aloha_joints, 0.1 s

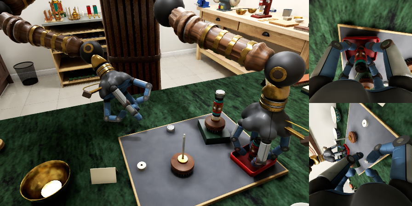R joints 33 71 -111 105 22 -36 -81, 721 108 122, 53 59 -62, -81 11 -58, 15, tips 0 0 178, 35 0 132, 0 34 132, -34 0 132. L joints -9 69 87 52 -72 -79 118, 821 477 47, 0 0 -100, 96 -29 0, 47, tips 0 34 179, 30 0 178, 0 -32 178, -31 0 178. Torso joints 420. Base. Camera 1256 190 527, -83 -4 -55, -2 100 -3
[-0.151, 1.210, 1.522, 0.916, -1.248, -1.384, 2.059, 0.24, 0.000, 0.034, 0.179, 0.030, 0.000, 0.178, 0.000, -0.032, 0.178, -0.031, 0.000, 0.178, 0.583, 1.238, -1.940, 1.834, 0.390, -0.629, -1.417, 0.07, 0.000, 0.000, 0.178, 0.035, 0.000, 0.132, 0.000, 0.034, 0.132, -0.034, 0.000, 0.132, 0.420, 0.000, 0.000, 0.000]

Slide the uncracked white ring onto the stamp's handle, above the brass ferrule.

[-0.180, 1.262, 1.525, 0.988, -1.282, -1.432, 2.024, 0.24, 0.000, 0.034, 0.179, 0.032, 0.000, 0.178, 0.000, -0.033, 0.178, -0.032, 0.000, 0.178, 0.583, 1.238, -1.939, 1.836, 0.389, -0.630, -1.416, 0.07, 0.000, 0.000, 0.178, 0.035, 0.000, 0.132, 0.000, 0.034, 0.132, -0.034, 0.000, 0.132, 0.420, 0.000, 0.000, 0.000]
